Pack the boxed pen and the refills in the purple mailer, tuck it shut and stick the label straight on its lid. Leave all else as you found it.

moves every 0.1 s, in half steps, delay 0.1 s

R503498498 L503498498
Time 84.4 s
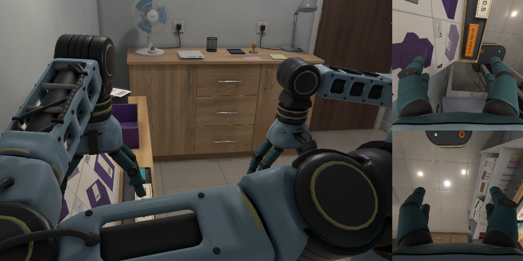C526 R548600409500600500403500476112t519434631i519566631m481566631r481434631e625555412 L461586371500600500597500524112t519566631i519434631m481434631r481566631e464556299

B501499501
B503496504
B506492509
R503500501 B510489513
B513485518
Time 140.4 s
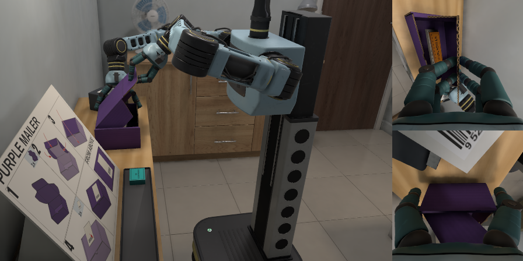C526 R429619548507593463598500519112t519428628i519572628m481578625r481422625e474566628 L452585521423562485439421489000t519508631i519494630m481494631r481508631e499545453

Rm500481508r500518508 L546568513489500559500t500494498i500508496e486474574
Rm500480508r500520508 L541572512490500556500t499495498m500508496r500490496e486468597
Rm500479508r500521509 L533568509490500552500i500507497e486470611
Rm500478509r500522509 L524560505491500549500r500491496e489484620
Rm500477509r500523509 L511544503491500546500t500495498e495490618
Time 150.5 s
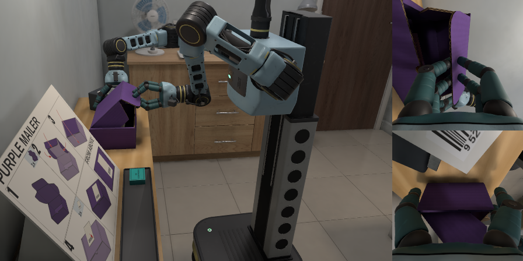C526 R429619549507592462599499517112t519428628i519572628m481573627r481420623e474567627 L451598522402500482500400500000t519506630i519492631m481492630r481507630e500534490

hold
Lt500490496i500519489m500518490r500486493
L491504496501504497500t500491497i500518490m500517491r500487494
L485504494501508497500t500492497i500517491m500516492r500488495e498498480
L477508492502508495500i500516491m500515492r500489496e494502473
L475512491t500494498i500512494m500512494r500492497e491508471
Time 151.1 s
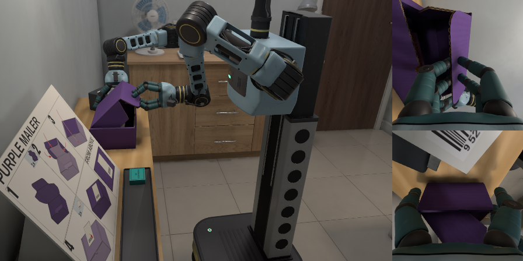C526 R429619549507592462599499516112t519428628i519572628m481573627r481420623e474567627 L450598521401501485499400500000t519507630i519492631m481492631r481507630e500534489

L476514493t500498499i500504498m500504498r500497499e490512478
L481518495t500501500i500499500m500500499r500501500
Rm500455508 L484516495t500502500i500498499m500498499r500502500
Lt500503500i500497499m500497499r500503500
Rm500454508 Lt500513501i500488499m500488499r500513500
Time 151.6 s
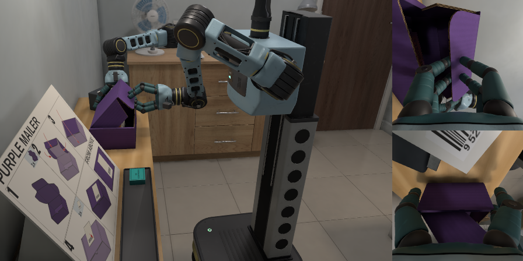C526 R429619549507592462599499516112t519428628i519572628m481573627r481420623e474567627 L447600521401501485499400500010t519512630i519486632m481486632r481512631e498536487

L496502497500500496500t500515500i500487498m500487498r500515499
Lt500515500i500490499m500490499r500516500
Lt500510500i500496500m500496500r500511500
Li500500501m500500501
Lt500497500i500504500m500503500r500496500
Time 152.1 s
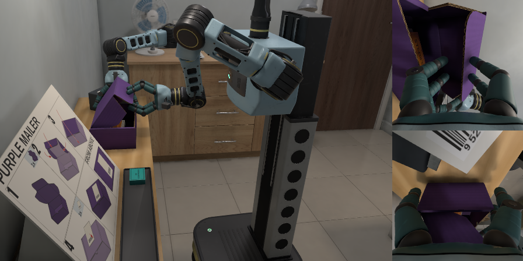C526 R429619549507592462599499517112t519428628i519572628m481573627r481420623e474567628 L447601521401503485497400500039t519530631i519475631m481475631r481531631e498535486

Lt500491499i500508498m500508498r500488498
L501502497501500497500t500493499i500506498m500505498r500491499
L501508497504500482500t500501500i500499500m500499500r500500499
L503514498506500465500t500505500i500495501m500496501r500506500
L501518497507500448500t500505501
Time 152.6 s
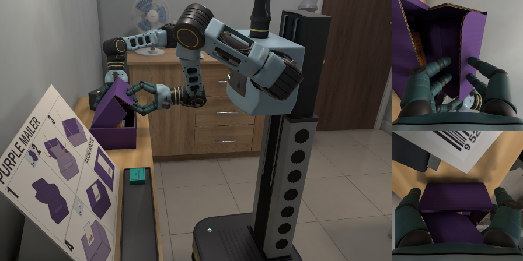C526 R429619549507592462599499517112t519428628i519572628m481573627r481420623e474567627 L447602521402513485487401498035t519529630i519478630m481478630r481529630e499534484

L498518497509500438500i500497501r500503501
L494514497510500435500
L489510497510500437500e522476424
L487506498510502448500t500496500i500495500m500495501r500497501e519484439
L486504499509502458500t500496499i500501499m500500499r500494499e513490454
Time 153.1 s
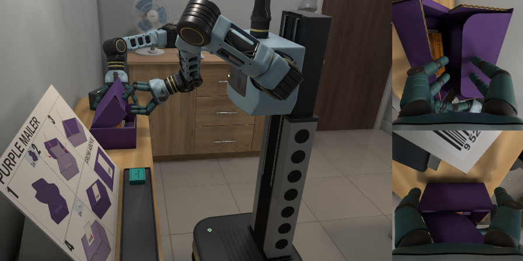C526 R429619548508592462599499517112t519428628i519572628m481573627r481420623e474567627 L446605520414550487451413493039t519530631i519474631m481475631r481531631e502529470

L488502500508502473500t500494498i500507497m500506498r500489498e507496468
L492500498505500481500t500496499i500506498m500506498r500492498
L500496500504500482500t500499500i500502500m500502500r500497500
L509488500503500477500t500504502i500492502m500493502r500505502
L516476500505500463500t500505502m500492502
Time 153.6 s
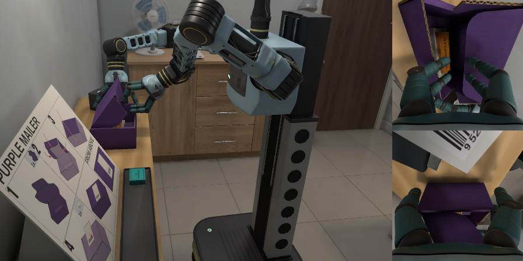C526 R429619548508592462599499517112t519428628i519572628m481573627r481420623e474566628 L446605521422561488440421491031t519525630i519478630m481478630r481524630e504528466

L523466501507500450500t500505502
L527456503510500440500r500502500
L527450503511500434500t500503501i500499500
L523444503512500431500
L515434503514502430500t500502500
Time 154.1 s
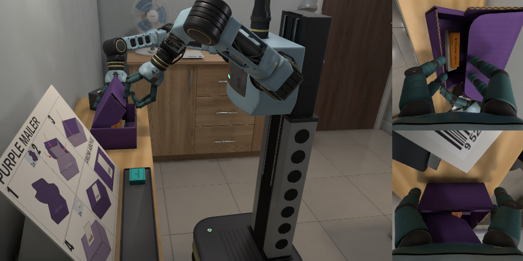C526 R429619548508592462598499517112t519428628i519572628m481573627r481420623e474566627 L451598521449586491415449487042t519530632i519472631m481472631r481528631e506528458

L497416502514502430500
L479406500512502436500t500501500
L478424498510502453500
Lt500499500
Lt500498499
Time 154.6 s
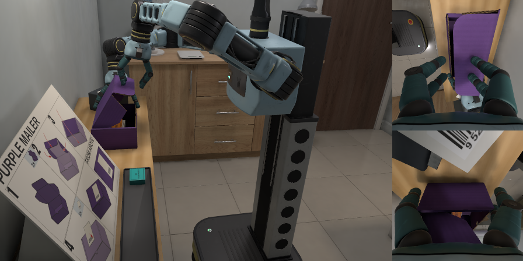C526 R429619548508592462598499518112t519428628i519572628m481573627r481420623e474566627 L449583521485599498402485485042t519530632i519472631m481472631r481529631e503531461

hold
hold
L500498500499500498500
hold
hold
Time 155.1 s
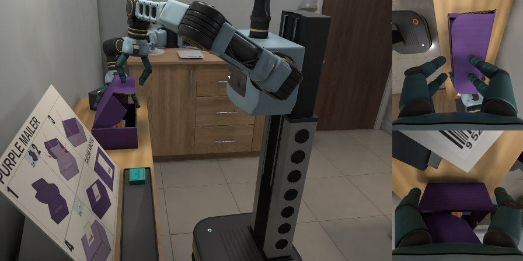C526 R429619548508592462598499519112t519428628i519572628m481573627r481420623e474566627 L449583521486599498402486485041t519529631i519472631m481472631r481529631e503531461

hold
L464500493
L431502488501498502500
L424514487
L444526490
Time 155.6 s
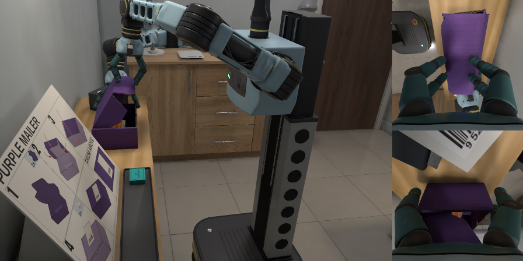C526 R429619548508592462598499519112t519428628i519572628m481573627r481420623e474566627 L441583520487599498402487485041t519529631i519472631m481472631r481529631e501533465

L468536493
L484540495498500505500
L489540497
L492538498499500507500
L497538499500500509500
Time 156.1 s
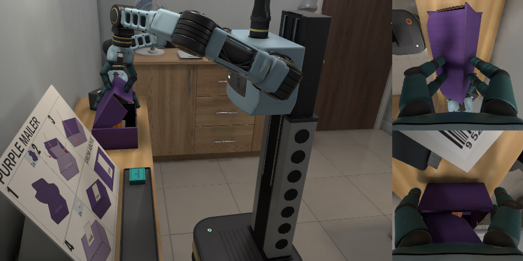C526 R429619548508592462598499519112t519428628i519572628m481573627r481420623e474566627 L437590519485599497402485484041t519529631i519471631m481471631r481529631e499537465

L502542499498500513500
L512548500495498524500i500501500
L523554503493498533500e518480474
L528552505494500535500i500502500
L527544503496500530500
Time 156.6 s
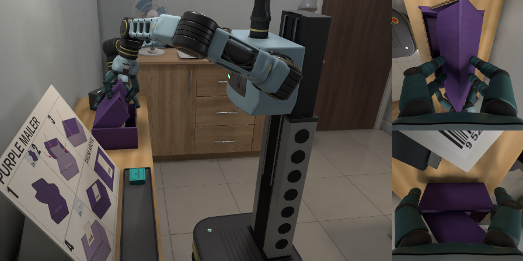C526 R429619548508592462598499519112t519428628i519572628m481573627r481420623e474566627 L438599519469595494406469484042t519529631i519471631m481471631r481529631e500535462

L520530503499502519500
hold
Lm500502499
Lr500498500
Lt500499500i500503499
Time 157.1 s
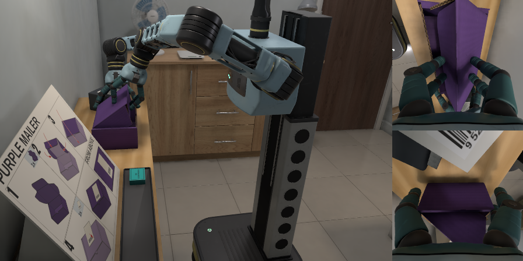C526 R429619548508592462598499519112t519428628i519572628m481573627r481420623e474566627 L441603520461592494409461485043t519529631i519471631m481471631r481530631e502534460

hold
L502504499498500501500m500502500r500497500
L510514501498498508500t500498501
L520526503496498518500i500504500
L524530502497498520500m500503500
L523526503498498517500t500497500r500496500
L517518502
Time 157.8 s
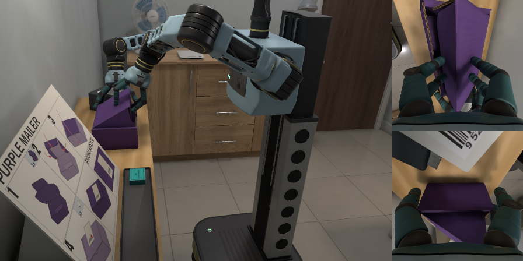C526 R429619548508592462598499519112t519428628i519572628m481573627r481420623e474566627 L443606520452588492414452485043t519531632i519471631m481471631r481531631e503532460

Lr500495500
Lt500495499r500494500
Lr500494499
Lt500494499r500493499
Lt500494498i500504499
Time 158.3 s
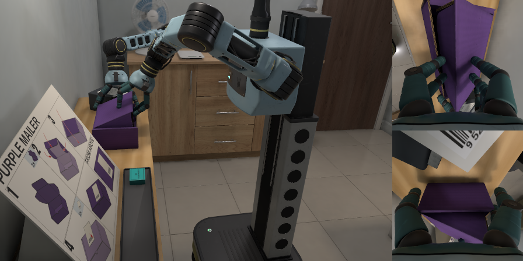C526 R429619548508592462598499519112t519428628i519572628m481573627r481420623e474566627 L444608520451587492415450485043t519530632i519471631m481471631r481531632e503532461

Rt500494496i500506496m500461508r500546512 L502500499500500496500r500493498
Rt500484490i500516490m500475507r500534511 L509498500503500480500t500494498r500493498
Rm500478507r500532511 L514496501505500463500r500493498
Rm500480507r500529511 L518498504509500454500m500503500
Rm500482507r500526510 L515504503509500451500r500494499
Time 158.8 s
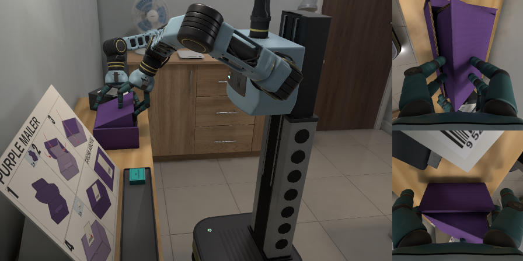C526 R429619548507592462598500519112t519413619i519586619m481576626r481422624e474566628 L446607520463593493409463484039t519527630i519472631m481472631r481528631e502534460

Rm500484506r500524509 L514514504508500457500t500497500m500502500
Rm500487506r500522509 L513522502506502462500i500499501m500499500
Rm500489505r500520508 L514532504506502469500t500499501i500497501m500498500
Rm500491505r500517508 L514536501506500474500t500500501r500497500
Rm500493504r500515507 L512530500504500482500t500501501i500498500r500498500
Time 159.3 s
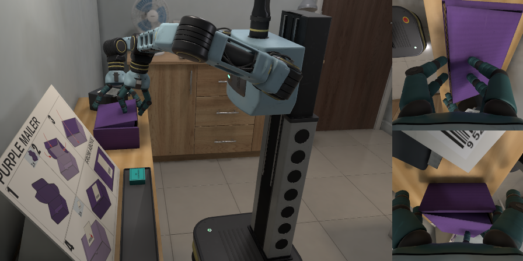C526 R429619548507592462598500519112t519412618i519588618m481577625r481422624e474566628 L448611521485599497403485483037t519526631i519473631m481473631r481526630e498540460

Rm500495503r500513506
Rm500496502r500512505 L505514502t500499500r500501500
Rm500497502r500510505 L503506501r500503501
Rm500498501r500508504 Lr500504501
Rm500499500r500506503
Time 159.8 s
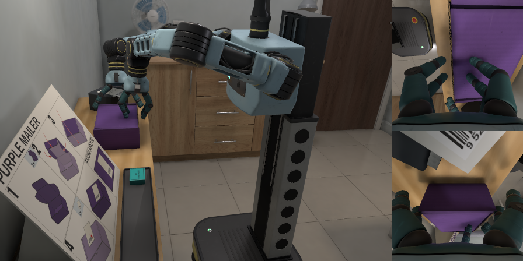C526 R429620548507592463598501519112t519412618i519588618m481581622r481420623e474567628 L449614521490600498402490483041t519529631i519471631m481472631r481526631e498542461

R502500503m500500499r500504503 Lr500504501
R497472520502502499500m500502499r500503502
R491438542502504499500m500503498r500502501 L503500498r500505501
R487406562m500505497r500499500 L507476484502500492500
R484388573t500505503i500494504m500496502r500507504 L512450468504500486500r500506501
R485382584t500511507i500488508m500490506r500504502e523460528 L514430439505500484500r500503500
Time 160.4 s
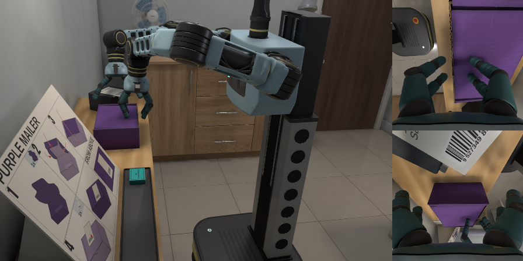C526 R426606558506593463598500518112t519415619i519586619m481582621r481423625e477563632 L450610519494600499402494483040t519527631i519471631m481472631r481530632e498541459

R488386585t500511506r500503501 L517426415503500485500t500501500r500499500
R492414564t500510506i500490506m500489506 L514438394e540482432
R498450538t500512507i500489506m500487506 L509450381e546486426
Rt500512507i500485506m500488505 L507462373e549490424
Rt500512505i500487505m500490504 L506468375
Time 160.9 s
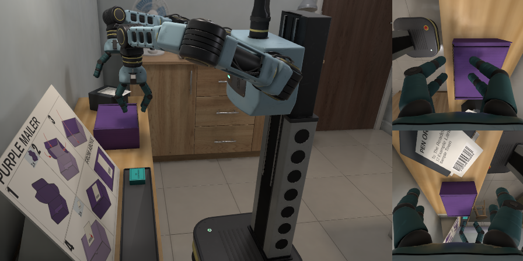C526 R425594568506593463598500518112t519433630i519568629m481565630r481425625e480558635 L452599498499600500402500483041t519528631i519471631m481472631r481529632e506538445

Rt500512502i500489503m500488502 L507478407
Rt500512500i500486501m500487500
Rt500511500i500487501m500489500
Rt500511500i500489500m500490500
Rt500511500i500489500m500489500
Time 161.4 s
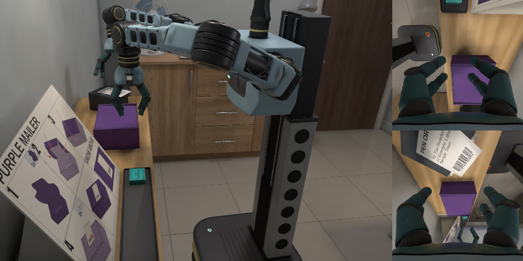C526 R425594568507593463598500518084t519450632i519551632m481550631r481425625e480558635 L453597489500600500402500483041t519528631i519471631m481472631r481529632e511538439

Rt500511500i500490500m500489500
Rt500511500i500489500m500489500
Rt500511500i500489500m500489500
Rt500511500i500489500m500489500 L502498499
Rt500511500i500489500m500488500
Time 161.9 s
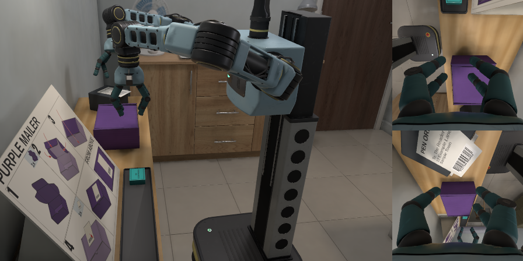C526 R425594568507593463598500518055t519466632i519537632m481536632r481425625e480558635 L453597489500600500402500483041t519528631i519471631m481472631r481529632e511538439

Rt500512500i500488500m500488500
Rt500513500i500487500m500487500
Rt500513500i500487500m500487500
Rt500506500i500488500m500494500
Rt500504500i500493500m500494500
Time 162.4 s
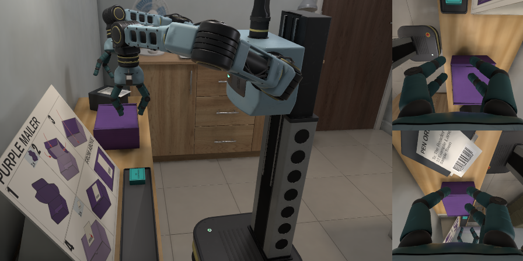C526 R425594568507593463598500518021t519483632i519520632m481519632r481425625e480558635 L452597489500600500402500483041t519528631i519471631m481472631r481529632e511538439

Rt500503499i500496499m500496499r500503502
Rt500511496i500487495m500485495r500514506
Rt500501500i500498500m500498500r500511506
Rr500510504
Rm500505502r500512502
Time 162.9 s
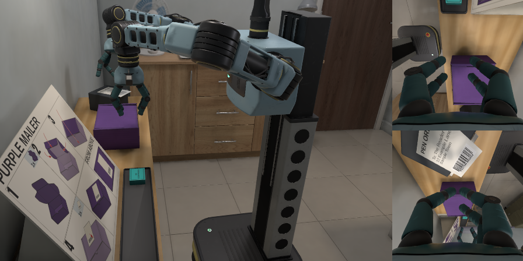C526 R425594568507593463598500518009t519487631i519512630m481512630r481435631e480558635 L452597489500600500402500483041t519528631i519471631m481472631r481529632e511538439

Rr500513500
Rt500499500r500512500
Ri500501500r500511500
Rr500511500
Rr500511500
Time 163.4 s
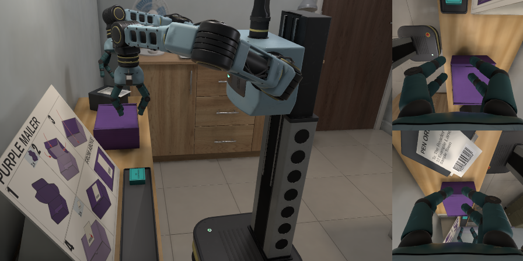C526 R425594568507593463598500518014t519485631i519515631m481515631r481454631e480558635 L452597489500600500402500483041t519528631i519471631m481472631r481529632e511538439

Rr500511500
Rr500511500
Rr500511500
Rr500512500
Rr500512500
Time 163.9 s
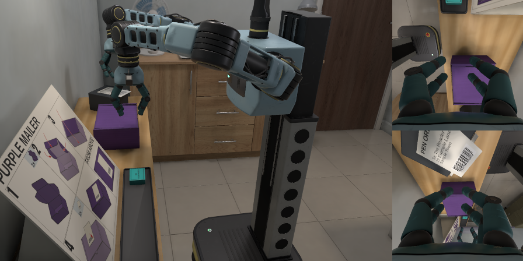C526 R425594568507593463598500518014t519485631i519515631m481515631r481469632e480558635 L452597489500600500402500483041t519528631i519471631m481472631r481529632e511538439

Rr500513500 B498501498
Rr500513500 B489503488
Rt500505498i500493497m500493497r500507498 B475508474
Rt500500499i500500499m500501500r500507500 B460513460
Rt500499500i500501500m500501500r500504500 B450517449
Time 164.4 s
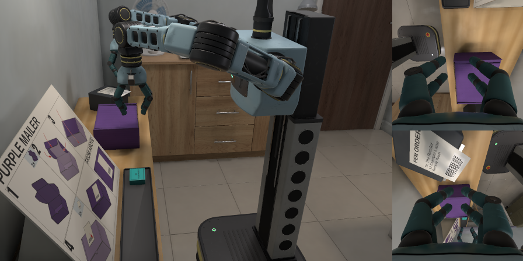C526 R436594576505593463599500511008t519487630i519512630m481512630r481482631e496558640 L458597495500600500401500489041t519528631i519471631m481472631r481529632e514538441

B444518443
B443519441
B447518445
B456515454
B468510467
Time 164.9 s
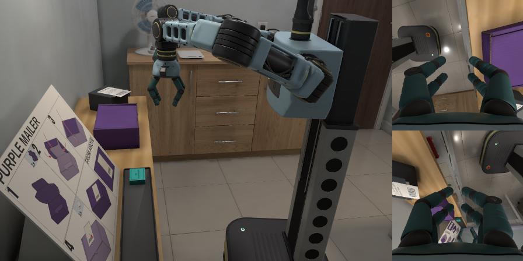C526 R478593596496593463600500490014t519485631i519515631m481515631r481485631e545558646 L483596513500600500401500510041t519528631i519471631m481472631r481529632e524538449

B483505482
hold
hold
L497502499
hold
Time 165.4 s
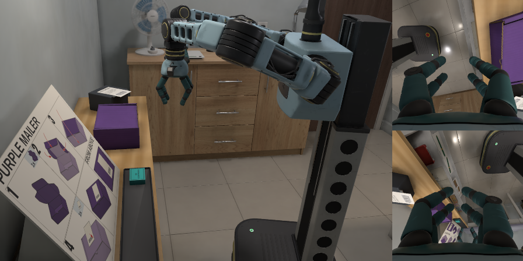C526 R480594598496593463599500488014t519485631i519515631m481515631r481485631e553558646 L483597514500600500401500512041t519528631i519471631m481472631r481529632e526538450

hold
hold
hold
R497504499503502501500
R483528503521508504500
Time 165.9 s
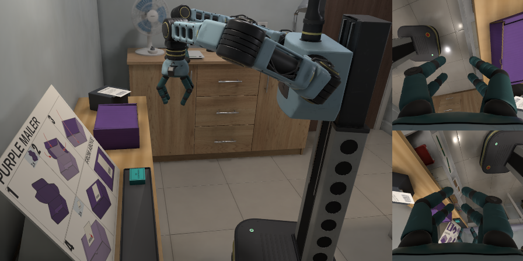C526 R480594598495593463599500488014t519485631i519515631m481515631r481485631e553558647 L484597514500600500401500512041t519528631i519471631m481472631r481529632e526538450

R467554507539516508500 L503498498
R450572509555522513500
R439578509561526519500
R433570503563526527500
R430560498561526535500
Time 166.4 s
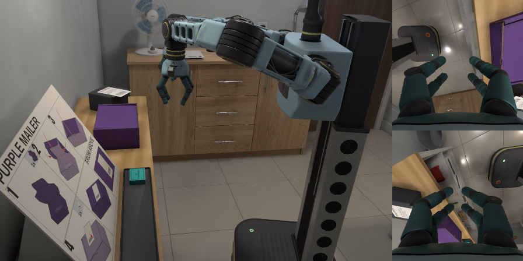C526 R471607600485599495596513477014t519485631i519515631m481515631r481485631e546558641 L484597514500600500401500512041t519528631i519471631m481472631r481529632e526538450

R430546489557522541500e451492445
R427534479552520549500e451494441
R428520465547516556500e454492439
R430510452541512562500
R433498437534506566500
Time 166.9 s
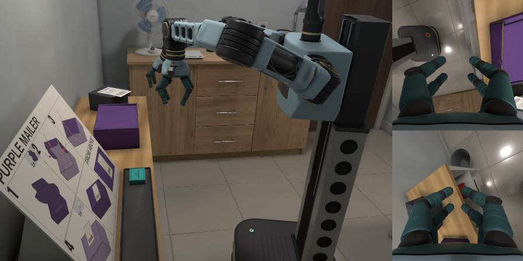C526 R455613596455583534581554476014t519485631i519515631m481515631r481485631e537557630 L484597514500600500401500512041t519528631i519471631m481472631r481529632e526538450

R438486422527502569500
R446476407519498572500
R457468394513492573500
R471458386507488574500
R482454386501486571500
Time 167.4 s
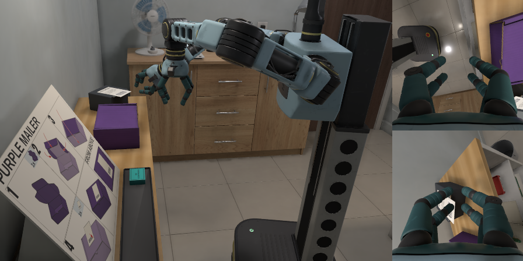C526 R444608578423549541548587486014t519485631i519515631m481515631r481485631e530558617 L484597514500600500401500512041t519528631i519471631m481472631r481529632e526538450

R492462413500488553500
hold
R502490478499494514500
hold
hold
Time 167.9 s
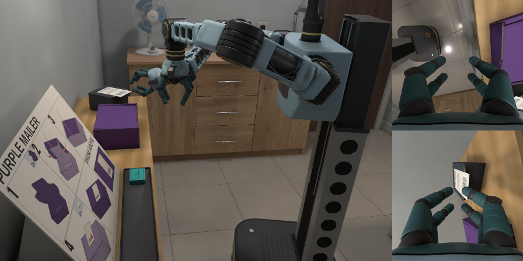C526 R443604569414535537532594487014t519485631i519515631m481515631r481485631e528560612 L484597514500600500401500512041t519528631i519471631m481472631r481529632e526538450

hold
R489522504505500513500 L471498489509514516500t500506500i500495500m500494500r500505500
R475548509512500525500 L438498480517528530500t500518500i500483500m500482500r500517500
R463566512515500535500 L410498470524540544500t500519500i500481500m500481500r500519500
R458568512516500537500e488560450 L399498467529544548500
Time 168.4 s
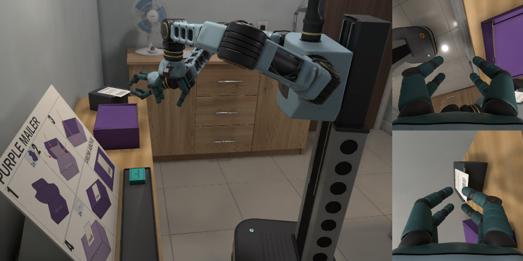C526 R439610571410522538520598492014t519485631i519515631m481515631r481485631e527564609 L475597511486599510404484525071t519545632i519457631m481457631r481543632e527540445

R456550515512498530500e490552457 L396498466530546550500r500508499
R457530517509498520500t500505500i500495500m500496500r500506500e495536466 L396496466529546552500e518546442
R465512515504498511500 L395498465529546552500e516552447
R475502512t500505500i500495500m500495500 L394496466529546552500e513554454
Rt500505500i500495500m500495500r500506500 L394498466529548552500e507558467
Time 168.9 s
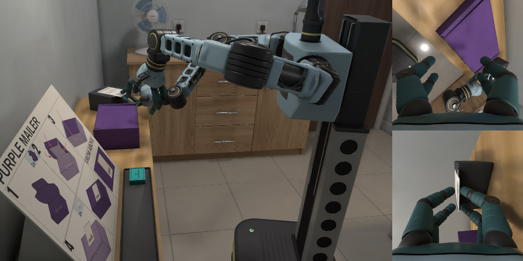C526 R431615573408509538509600497005t519490631i519510631m481511631r481490631e525571603 L453596506463586537427449546080t519548631i519452631m481452631r481548631e530549434

R496500505t500505500i500495500m500495500r500506500 L393500464529546552500
Rt500505500i500495500m500495500 L392500462529546552500
Rt500504500i500496500m500495500 L397498464528542551500
Rt500503498i500494497m500495497r500507496 L424500471521530538500
Rt500507496i500487493m500488494r500514493 L455500481514516524500
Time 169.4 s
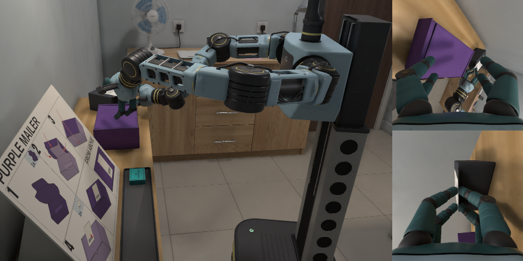C526 R431615574408509538509600497000t519494631i519507631m481507631r481494631e525572603 L434596500455564562460424551080t519548631i519452631m481452631r481548631e529561433

Rt500510494i500482490m500483490r500519489
Rm500484491r500518490
Ri500484491
hold
Rm500485492
hold
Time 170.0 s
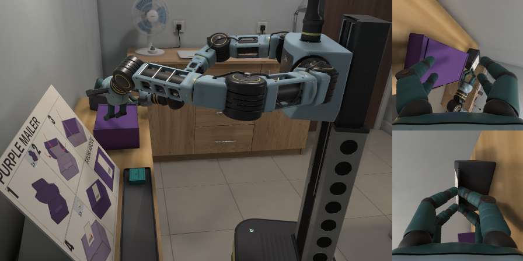C526 R431615574408509538509600497000t519495630i519506631m481506630r481495631e525572603 L432596499454562564463421550080t519548631i519452631m481452631r481548631e528564433

L503498505
R503498505 L504498507
hold
hold
hold
R505476504499500498500
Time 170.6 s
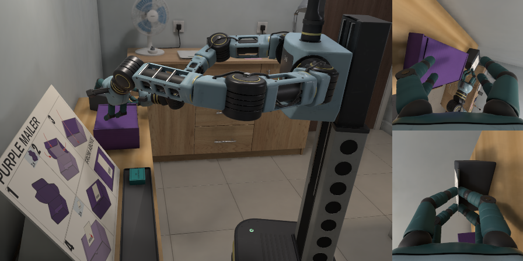C526 R431615574408509538509600497000t519495630i519506631m481506630r481495631e525572603 L433596500454562564463421549080t519548631i519452631m481452631r481548631e528564433

R506450503498500497500
R508422502498500492500
R511408499496500489500
R514404481495492487500
R518412458494484485500
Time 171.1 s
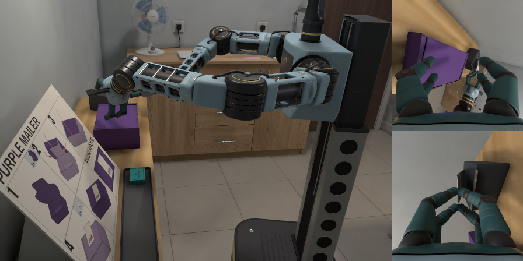C526 R432601573408516536515599495000t519495630i519506630m481506630r481495631e526563608 L433596500454562564463421550080t519548631i519452631m481452631r481548631e528564433

R528434423497466486500e510448517
R533460392499450489500e510458513
R540480370500438491500
R541492360498434492500
R541498356498436492500
